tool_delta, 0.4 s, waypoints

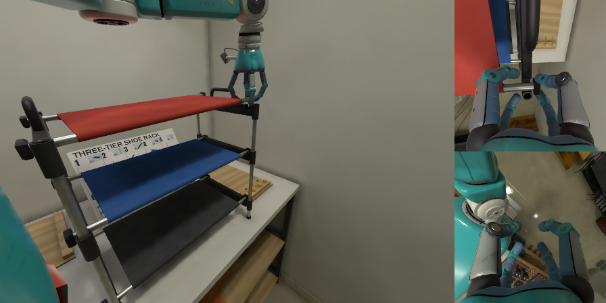R 118 -273 -416, 13 98 -14, -68 -1 -73, 40, tips 0 -27 123, 27 0 123, 0 27 123, -27 0 123. L 64 53 530, 6 98 18, -6 -18 98, 39, tips 0 19 121, 31 0 121, 0 -33 120, -20 0 121. Base. Head 43 23. Camera 498, 0 39 92, 100 0 0

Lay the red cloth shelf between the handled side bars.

R500500500500500500501i500500500m500500500r500500500 L499500513501502500485t500471480i500500500m500499500r544497446 E499500
